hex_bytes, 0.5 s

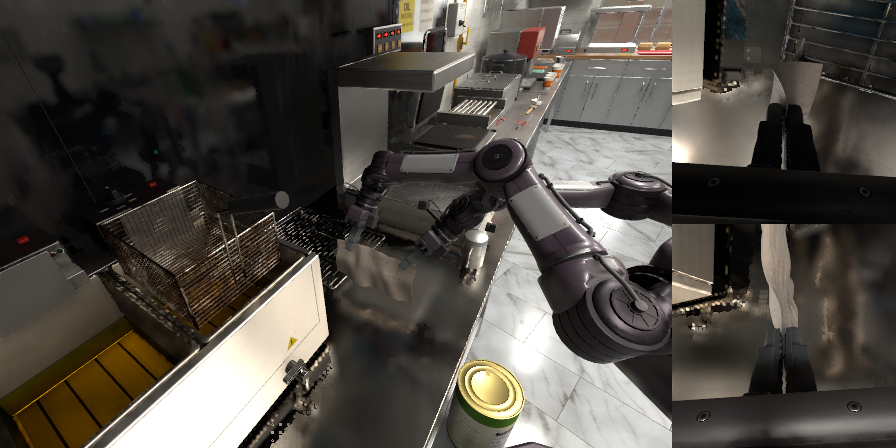R 147 587 663, -70 71 -7, 43 50 75, 3. L 3 578 748, -38 87 -31, 44 47 77, 3. Camera 720, -4 55 83, 100 7 0

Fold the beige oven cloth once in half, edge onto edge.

7A88127D37F37FF7F8F4279E8107F47E07FA7FCFE6
